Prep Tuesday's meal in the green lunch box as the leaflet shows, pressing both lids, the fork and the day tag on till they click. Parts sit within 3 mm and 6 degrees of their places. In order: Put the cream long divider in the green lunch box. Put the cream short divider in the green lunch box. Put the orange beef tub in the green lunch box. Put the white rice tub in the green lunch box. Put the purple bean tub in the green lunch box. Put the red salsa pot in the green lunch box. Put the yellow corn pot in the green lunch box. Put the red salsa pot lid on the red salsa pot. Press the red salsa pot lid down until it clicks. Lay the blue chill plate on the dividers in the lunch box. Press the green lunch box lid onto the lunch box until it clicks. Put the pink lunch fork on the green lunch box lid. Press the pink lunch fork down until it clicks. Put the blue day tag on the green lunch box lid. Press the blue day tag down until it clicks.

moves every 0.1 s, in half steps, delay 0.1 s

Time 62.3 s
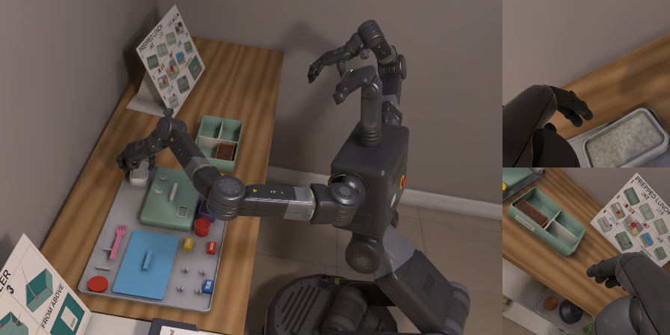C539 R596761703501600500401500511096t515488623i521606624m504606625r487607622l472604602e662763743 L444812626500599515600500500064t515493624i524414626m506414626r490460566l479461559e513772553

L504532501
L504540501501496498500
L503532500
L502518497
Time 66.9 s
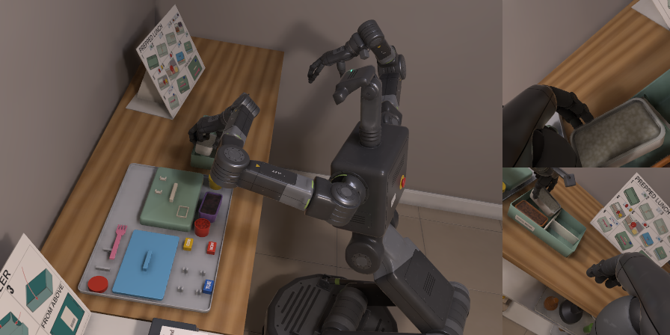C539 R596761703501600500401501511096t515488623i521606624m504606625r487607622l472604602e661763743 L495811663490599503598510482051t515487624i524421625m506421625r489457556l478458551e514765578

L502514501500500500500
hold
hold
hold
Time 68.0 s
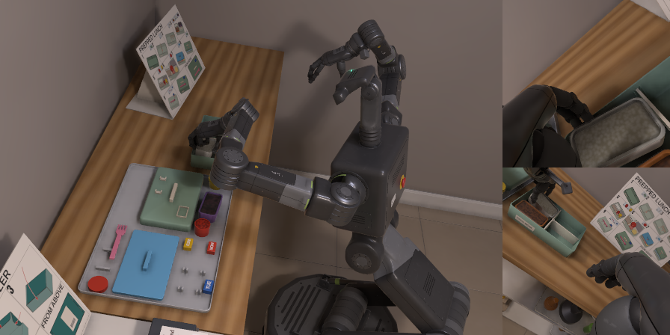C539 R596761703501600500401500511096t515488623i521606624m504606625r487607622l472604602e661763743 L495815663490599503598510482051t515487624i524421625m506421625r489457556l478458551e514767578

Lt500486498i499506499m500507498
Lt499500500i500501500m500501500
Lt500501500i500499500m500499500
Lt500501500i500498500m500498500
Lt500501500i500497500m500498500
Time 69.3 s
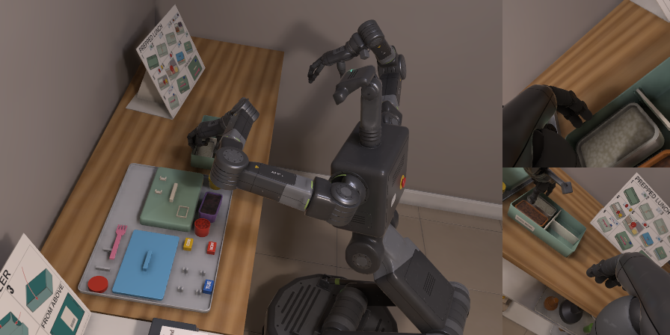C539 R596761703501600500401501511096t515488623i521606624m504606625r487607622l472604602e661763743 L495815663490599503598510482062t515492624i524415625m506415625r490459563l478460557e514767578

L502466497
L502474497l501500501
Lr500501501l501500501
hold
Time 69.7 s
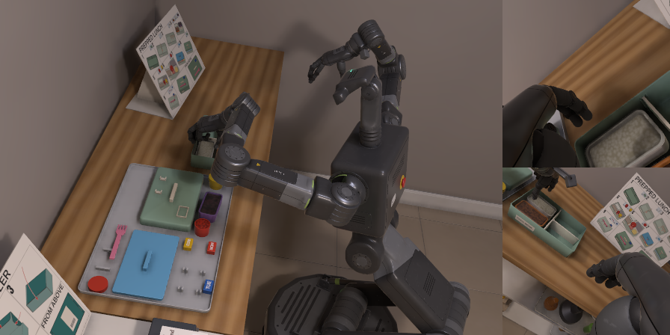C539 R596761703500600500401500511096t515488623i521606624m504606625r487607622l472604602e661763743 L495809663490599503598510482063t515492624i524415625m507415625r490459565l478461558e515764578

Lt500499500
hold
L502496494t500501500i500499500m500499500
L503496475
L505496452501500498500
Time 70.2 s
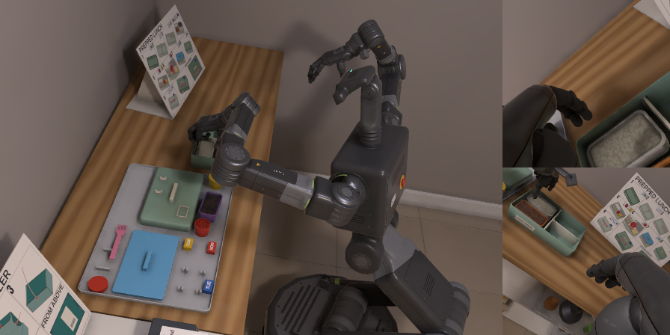C539 R596761703501600500401500511096t515488623i521606624m504606625r487607622l472604602e661763743 L495809663490599503598510482063t515492624i524414625m507414625r490460566l479461559e515764578

L506494426503500495500
L508494405506502495500e497498400
L510494397506502495500
L511494395505502493500
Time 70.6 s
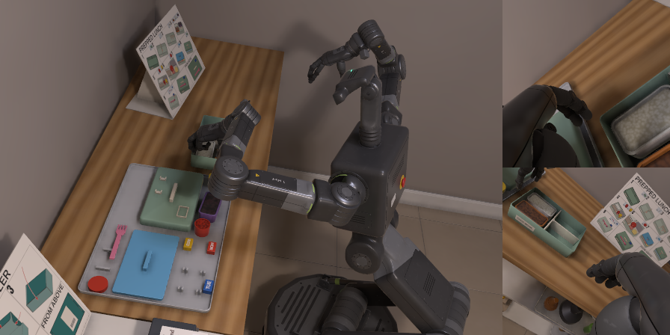C539 R596761703500600500401500511096t515488623i521606624m504606625r487607622l472604602e661763743 L497808647493600506598508482064t515493624i524414625m507414625r490460566l479461559e514764564

L512496396505502493500
L510498397503502495500
L509498394505502493500
L509498394505502493500e547514386
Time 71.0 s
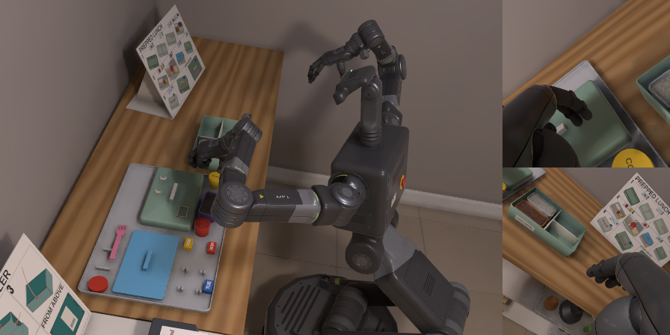C539 R596761703500600500401500511096t515488623i521606624m504606625r487607622l472604602e662763743 L499808626496599509598506481064t515493624i524414625m507414625r490460566l479461559e517767540

L511498395505500493500e555516387
L511500395505500493500e566520390
L510500399503502495500e572522402
L508504405503502495500
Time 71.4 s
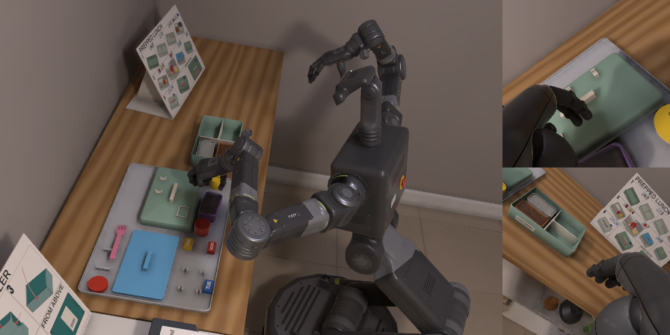C539 R596761702500600500401500511096t515488623i521606624m504606625r487607622l472604602e661763743 L501808605501599513598502480064t515493624i524414625m507414625r490460566l479461559e528770517

L509514433
L506522460502500497500
L503516485
L501506496
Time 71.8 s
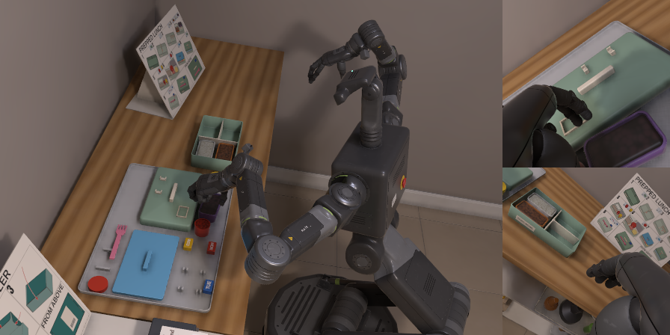C539 R596761702501600500401500511096t515488623i521606624m504606625r487607622l472604602e662763743 L502811592503599515598500480064t515493624i524414625m507414625r490460566l479461559e541775503

L500500500
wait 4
L502500501
hold
hold
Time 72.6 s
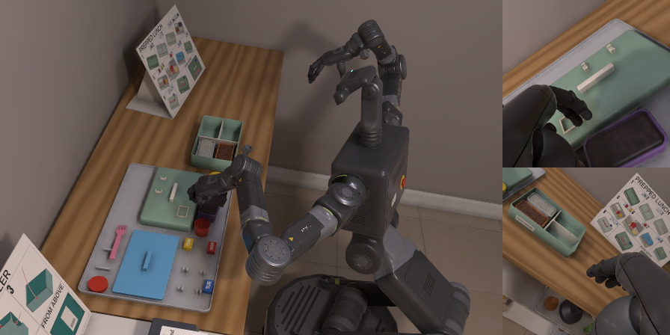C539 R596761702500600500401500511096t515488623i521606624m504606625r487607622l472604602e661763743 L502812592503599515598500480064t515493624i524414625m507414625r490460566l479461559e541775502

L500498500
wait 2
L503516500
L504532498
L504538498500498500500
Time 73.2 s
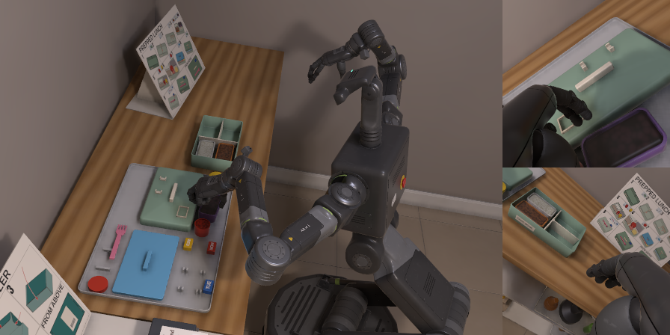C539 R596761702500600500401500511096t515488623i521606624m504606625r487607622l472604602e661763743 L502814592503599515598500480064t515493624i524414625m507414625r490460566l479461559e541775503

L501532498
L502520501
hold
hold
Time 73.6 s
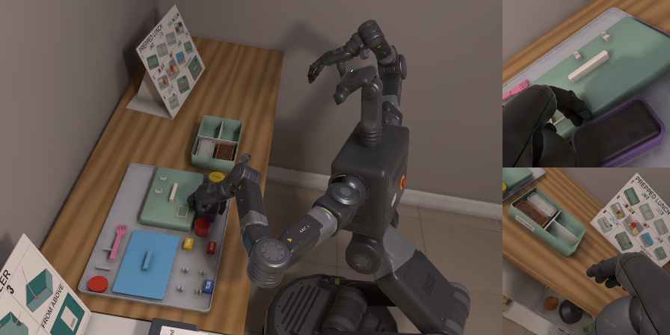C539 R596761702501600500401500511096t515488623i521606624m504606625r487607622l472604602e661763743 L503820592503599515598500481064t515493624i524414625m507414625r490460566l479461559e541777502

hold
Lt500497500i500503500m499503500
Lt500494500i500505500m500505500
Li500505500m500505500
Lt500495500i500505500m500505500
Lt500501500i500505500m500505500
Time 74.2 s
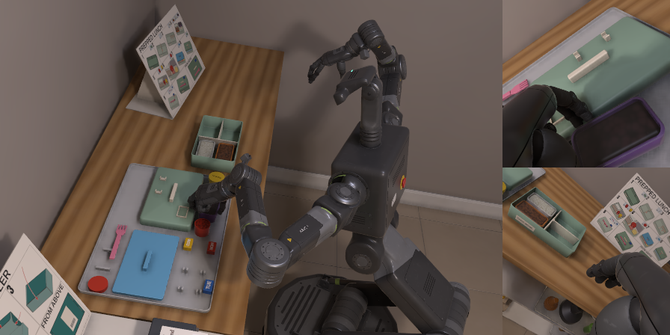C539 R596761702501600500401500511096t515488623i521606624m504606625r487607622l472604602e661763743 L503820592503599515598500480056t515488624i524418625m507418625r490460566l479461559e541777502

Lt500495500i500502500m500502500
Lt501484498i499506499m500505499r500499498l500500498
Lt501473496i499509499m500509498r500500497
L501494498t502473495i499512498m499511497l501500497
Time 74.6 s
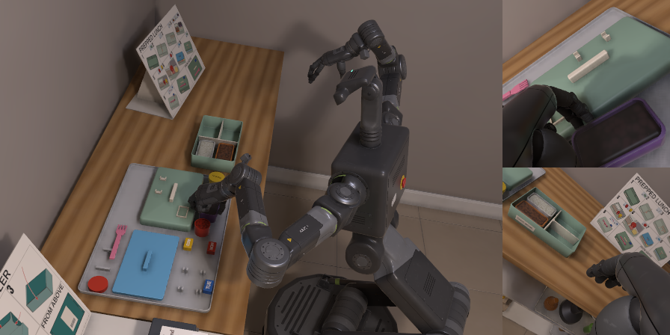C539 R596761702501600500401500511096t515488623i521606624m504606625r487607622l472604602e661763743 L503820592503599515598500480053t515488624i524420625m507420625r490460565l479461559e541777502

L500470500t502473495i499514498m499514497r500500497
L500442500i499515498r500500497l501499498
L500414510l500500498
L501404526i499514498m500513497r500500497l500500498
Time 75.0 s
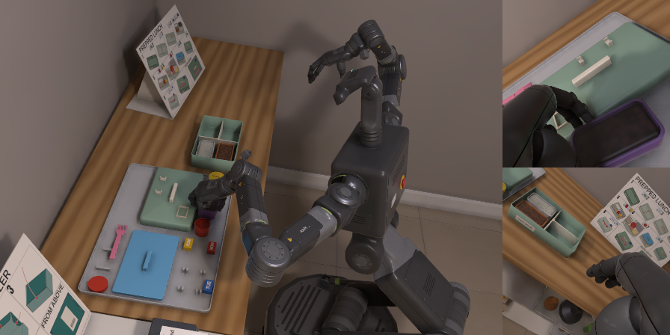C539 R596761702501600500401501511096t515488623i521606624m504606625r487607622l472604602e661763743 L503815592503599515598500480051t515486624i523420625m506420625r490460562l479460556e541776502

L499424560499500502500e444460558
L498456592498498503500t502472494r500499497l500499498e428454588
L496480613497498505500e422460609
L497490615498498506500e432468616
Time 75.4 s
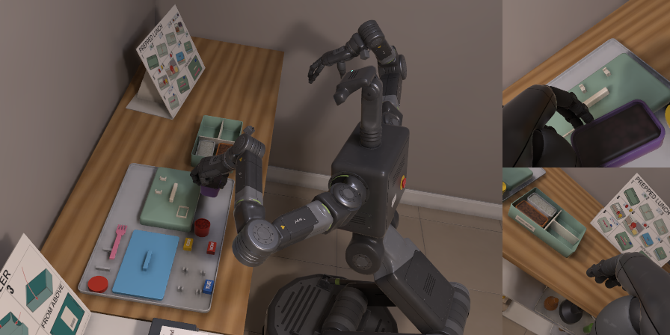C539 R596761702501600500401500511096t515488623i521606624m504606625r487607622l472604602e661763743 L502800604502599514598501481051t515487624i523421625m506421625r490460559l479460553e530768514

L498494616498498506500r500499498l500499498e443470619
L499494615e456474618
L501492613499498504500e466476621
L499494615498498506500r500498499e475480622
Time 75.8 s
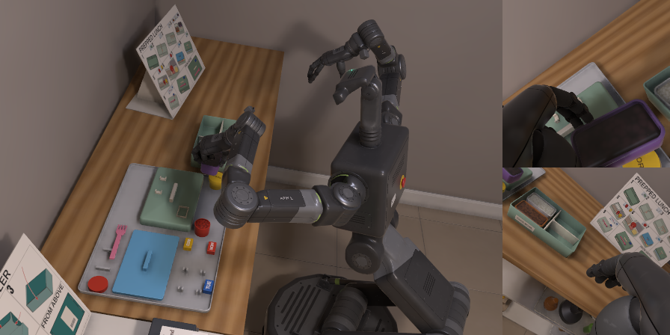C539 R596761703501600500401500511096t515488623i521606624m504606625r487607622l472604602e662762743 L501799628499599512598504482051t515486624i523420625m506421625r490459556l478459551e518762539

L498494614e485486622
L496494613499500504500e494490619
L496494613500500507500e503494617
L497494611500498507500e512492614
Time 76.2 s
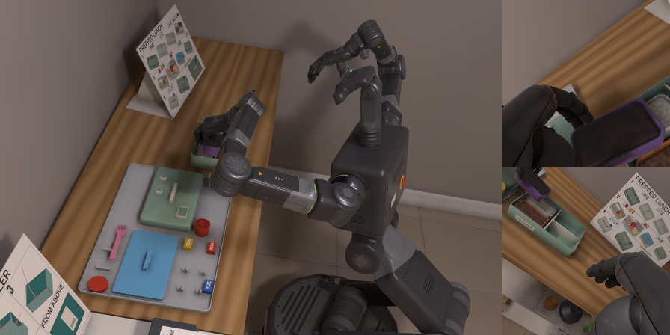C539 R596761703501600500401501511096t515488623i521606624m504606625r487607622l472604602e661763743 L500798652496599510598506483051t515486624i523420625m506421625r490457556l478458551e515759565

L499496612499498504500e521494615
L496496613499498504500e529496614
L496496613499498504500
L498498604500500507500
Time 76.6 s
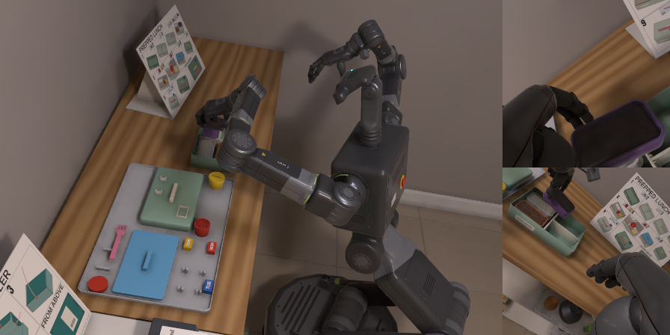C539 R596761703501600500401500511096t515488623i521606624m504606625r487607622l472604602e661762743 L500798676492599508598509484051t515486624i523420625m506421625r490457556l478458551e519757589

L499506578501500506500
L496514547
L497510518
L498502503
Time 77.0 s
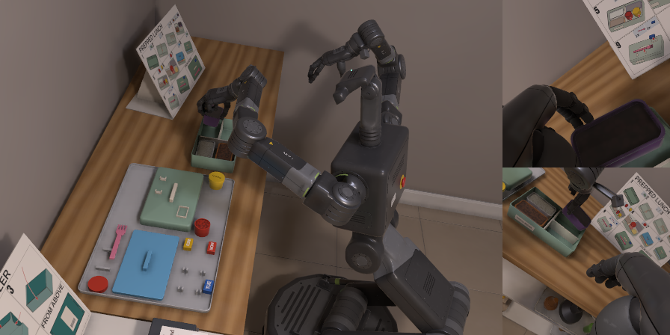C539 R596761703500600500401500511096t515488623i521606624m504606625r487607622l472604602e661762743 L499800694490599507598511485051t515486624i523420625m506421625r490457556l478458551e526760606

hold
hold
hold
hold
hold
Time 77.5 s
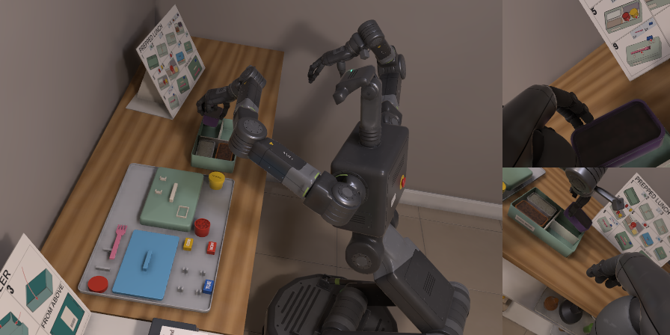C539 R596761703500600500401500511096t515488623i521606624m504606625r487607622l472604602e661762743 L499801695489599508598512485051t515486624i523420625m506421625r490457556l478458551e526760607

L501496496
hold
L501496496
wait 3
L501512496500502500500
L501530496502504501500
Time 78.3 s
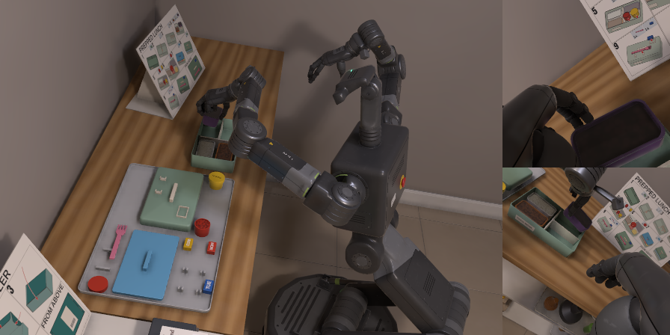C539 R596761703500600500401500511096t515488623i521606624m504606625r487607622l472604602e661762743 L499801694489599508598512484051t515486624i523420625m506421625r490457556l478458551e526760606

L499542494503506500500
L498542496e492520494
L498540496501504498500e495516497
L501534498500504500500
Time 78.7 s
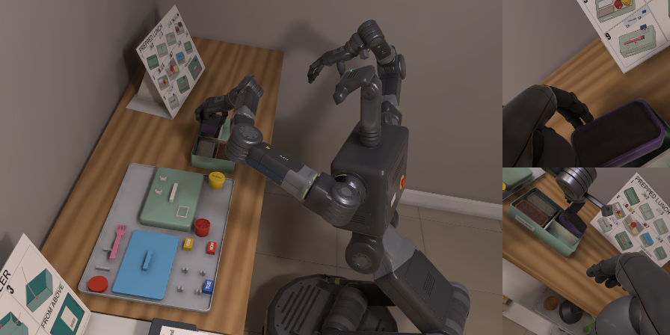C539 R596761703501600500401501511096t515488623i521606624m504606625r487607622l472604602e661762743 L498810694490599509598512481051t515486624i523420625m506421625r490457556l478458551e524764605

L501524498
L501514498502502501500
L501504498
hold
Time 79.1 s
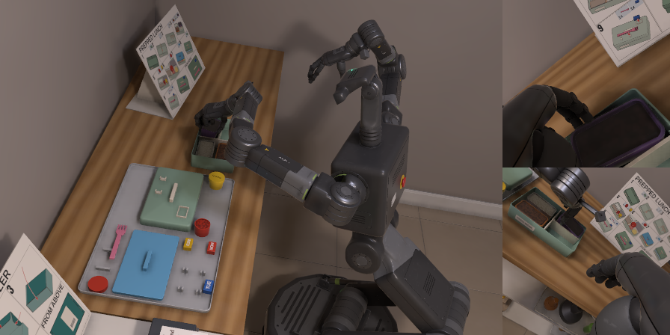C539 R596761703501600500401501511096t515488623i521606624m504606625r487607622l472604602e661762743 L498815694489599509597512480051t515486624i523420625m506421625r490457556l478458551e523767604

hold
L501500498t502479497i499510499m500510498
Lt500493500i500503500m500503500
Lt500501500i500499500m500499500
Lt500501500i500499500m500499500
